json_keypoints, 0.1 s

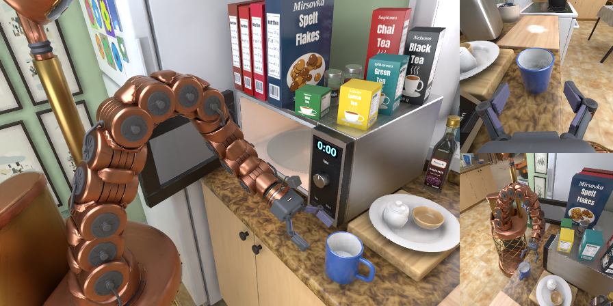R 554 163 77, 76 -53 -37, -57 -82 1, 96. Camera 506 -399 657, -23 82 -52, 97 21 -9
{"arm": {"points": [461.8, 226.4, 120.9, 586.3, 210.6, 76.2, 520.9, 115.2, 77.4]}}

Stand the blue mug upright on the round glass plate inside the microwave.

{"arm": {"points": [464.0, 224.8, 119.5, 588.6, 208.8, 75.2, 523.6, 113.2, 77.8]}}
